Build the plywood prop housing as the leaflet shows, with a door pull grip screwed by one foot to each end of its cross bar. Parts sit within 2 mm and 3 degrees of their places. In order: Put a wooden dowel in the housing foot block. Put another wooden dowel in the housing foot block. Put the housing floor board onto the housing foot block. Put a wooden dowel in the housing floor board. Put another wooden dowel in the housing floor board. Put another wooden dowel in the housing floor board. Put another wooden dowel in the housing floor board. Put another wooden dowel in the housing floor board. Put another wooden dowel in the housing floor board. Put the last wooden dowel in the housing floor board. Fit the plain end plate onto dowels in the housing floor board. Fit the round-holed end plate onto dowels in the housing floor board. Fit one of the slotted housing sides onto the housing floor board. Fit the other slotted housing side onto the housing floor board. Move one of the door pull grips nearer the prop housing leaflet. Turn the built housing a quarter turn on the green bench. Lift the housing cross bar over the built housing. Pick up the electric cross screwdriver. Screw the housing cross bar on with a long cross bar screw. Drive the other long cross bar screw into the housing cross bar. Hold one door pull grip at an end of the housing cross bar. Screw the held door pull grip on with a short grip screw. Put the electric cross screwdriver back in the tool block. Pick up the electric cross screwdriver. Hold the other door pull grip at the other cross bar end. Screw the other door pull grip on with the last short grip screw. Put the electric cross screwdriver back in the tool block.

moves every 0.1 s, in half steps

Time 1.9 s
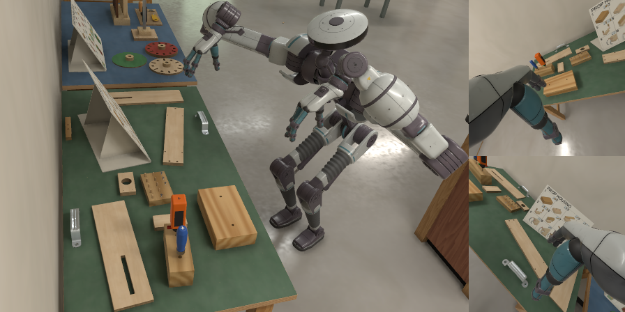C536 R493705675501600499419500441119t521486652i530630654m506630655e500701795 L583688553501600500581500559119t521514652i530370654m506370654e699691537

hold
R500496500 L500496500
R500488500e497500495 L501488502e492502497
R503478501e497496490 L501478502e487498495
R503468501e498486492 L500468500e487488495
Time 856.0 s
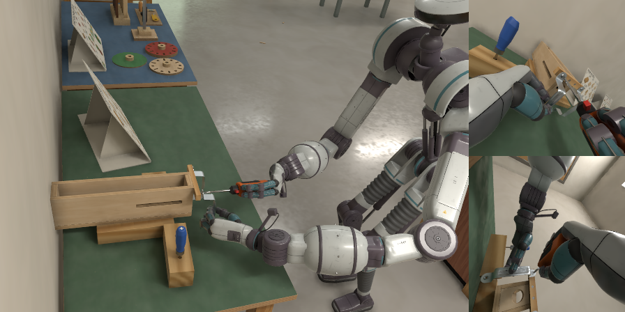C536 R536727513405507469523450417035t522532653i529587654m505588654e645759643 L515745505469529591595501532001t520453653i528432655m505431655e668714461

R493500499
R500500500
hold
hold
Lt503477491m501508496
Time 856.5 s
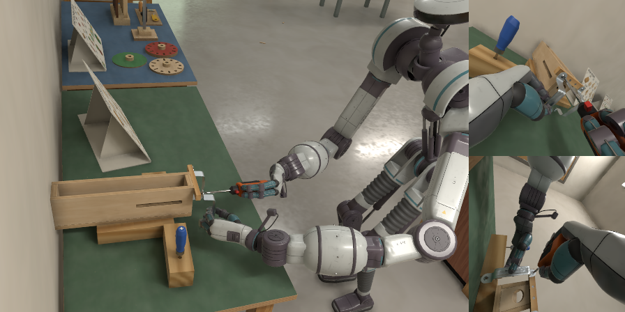C536 R537727513405507469523450417035t522532653i529587654m505588654e646759643 L515746505470529591595501531002t520453653i528432655m505431655e668714461

hold
hold
R500498500
hold
hold
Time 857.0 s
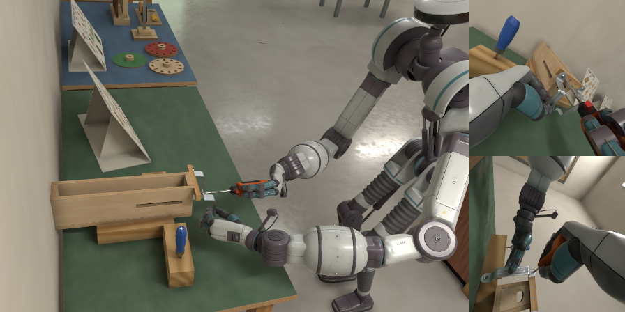C536 R537727513405508469523450417035t522532653i529587654m505588654e646759643 L515746505469529591595501532001t520454653i528432655m506431655e668714461

R501500497
L502500499
L504500500
hold
hold
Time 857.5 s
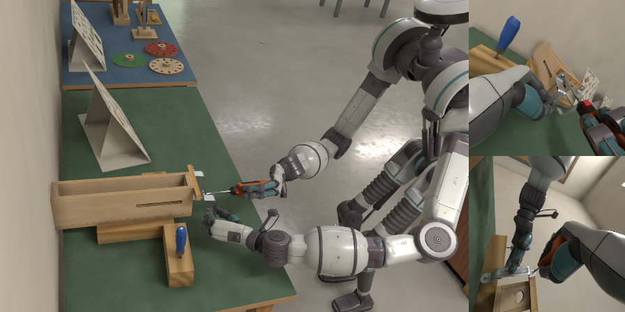C536 R537727512405507469523450417035t522532653i529587654m505588654e646759643 L515746505469529591595501532001t520454653i528432655m506431655e669714461

R496498502
R494498501
hold
R497500499 L500500500
hold
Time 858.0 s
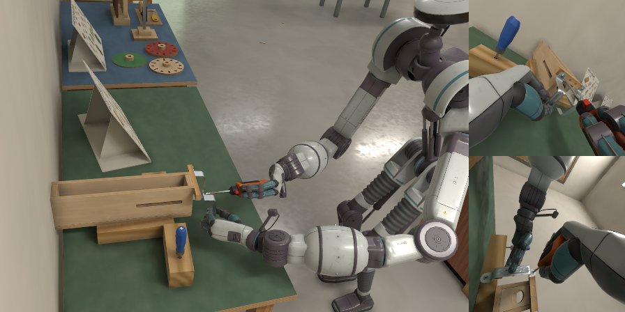C536 R536727513405507469523450417035t522532653i529587654m505588654e645759643 L515746505469529591595501532001t520454653i528432655m506431655e669714461

hold
hold
hold
hold
L503498501
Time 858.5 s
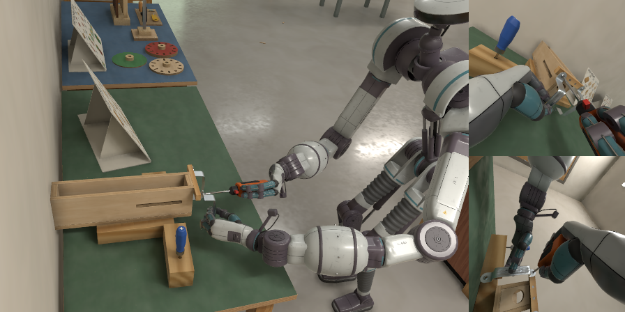C536 R536727513405507469523450417035t522532653i529587654m505588654e645759643 L515746505469529591595501532001t520454653i528432655m506431655e669714461

hold
hold
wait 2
R499498498
hold
hold
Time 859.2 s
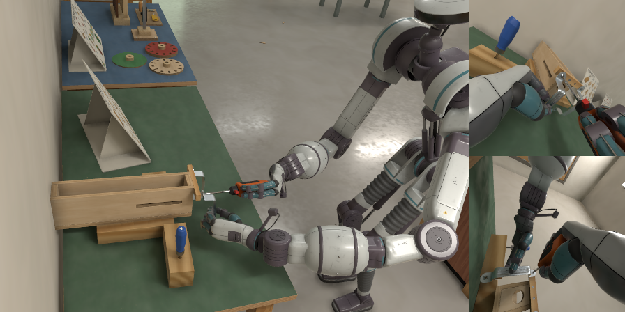C536 R536727512405508469523450417035t522532653i529587654m505588654e645759643 L515746505469529591595501532001t520454653i528432655m506432655e669714460

hold
hold
hold
hold
R498500501
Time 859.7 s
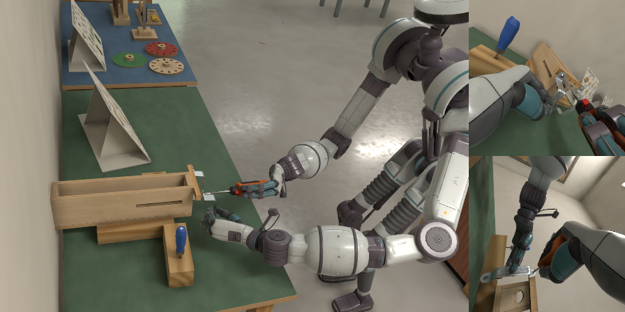C536 R536727512405508469523450417035t522532653i529587654m505588654e645759643 L515746505469529591595501532001t520454653i528432655m506432655e669714460

hold
hold
R497500499
R491500500 L502498499
R487500500
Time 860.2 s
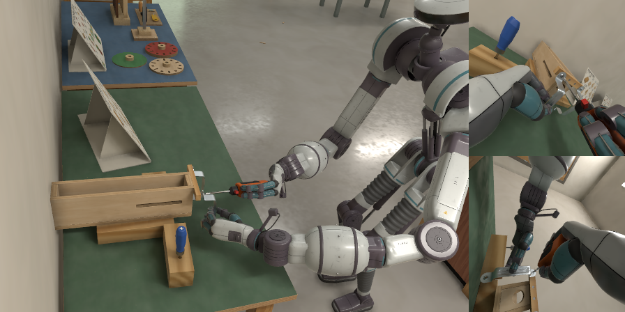C536 R536727512405507469524450417035t522532653i529587654m505588654e645759643 L515745505469529591595501532001t521454653i528432655m506432655e669714460

R487500500 L500500500
R486502498 Lt503478492i501518492
hold
hold
hold
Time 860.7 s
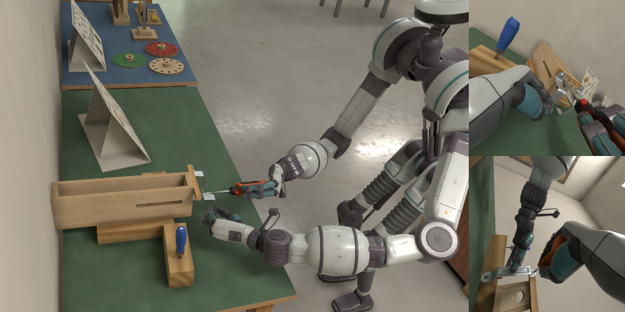C536 R536727512405507469524450417035t521532653i530587654m505588654e645759643 L516745505469529591595501532001t521453653i529431655m506432655e669714460

hold
hold
hold
hold
hold
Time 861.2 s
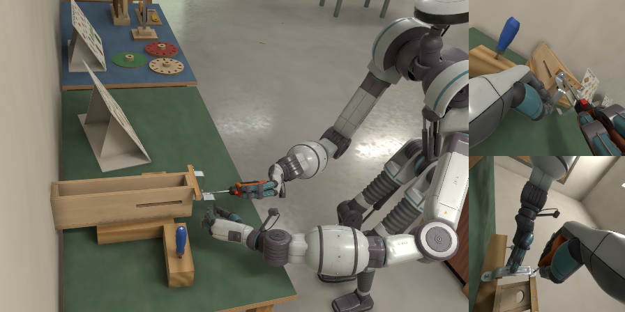C536 R536727512405507469524450417035t521532653i530587654m505588654e645759643 L515745505469529591595501532001t521453653i529431655m506432655e669714460

hold
hold
hold
hold
hold
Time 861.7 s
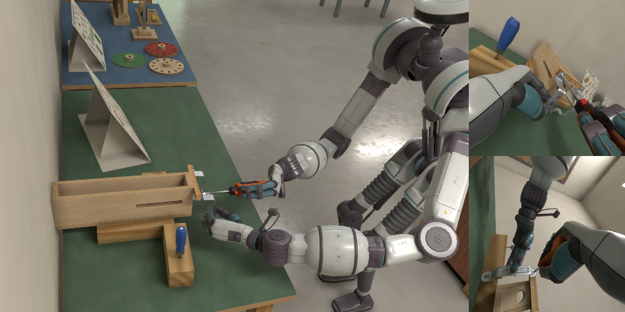C536 R536727512405507469524450417035t521532653i530587654m505588654e645759643 L515745505469529591595501532001t521453653i529431655m506431655e669714460

hold
R498498501t505538486
R504498503
R504498500
hold
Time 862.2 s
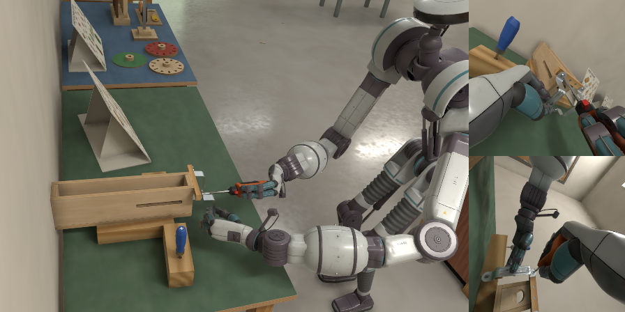C536 R536727513405507469524450417035t522532653i530587654m505588654e645759643 L515746505469529591595501532001t521453653i529431655m506431655e669714460

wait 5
R503496501
hold
hold
R503498501
hold
hold
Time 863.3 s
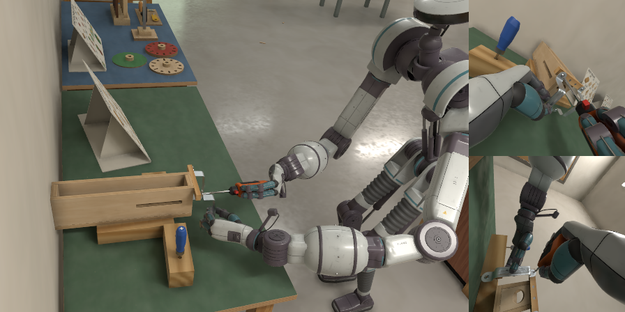C536 R536727513405507469523450417035t522532653i530587654m505588654e645759643 L515746505469529591595501532001t521453653i529431655m506431655e669714461

R500498500 L501498502
L498498501500498500500
L496498500
R500496500 L496496500501496502500
L496496500
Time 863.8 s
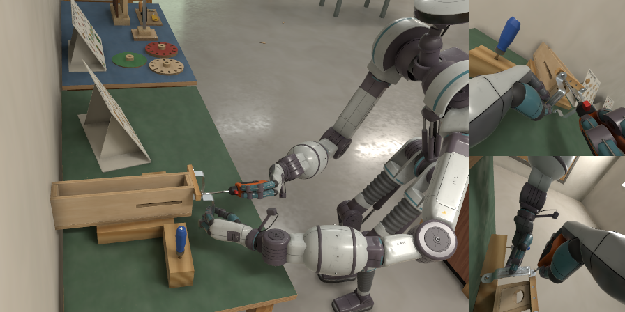C536 R536727512405507469523450417035t522532653i530587654m505588654e645759643 L514746505467529590594502534001t521453653i529431655m506431655e668714461

R500498500 L497496499500498500500
hold
hold
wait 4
R500498500 L500500500
R497498499 L500502500
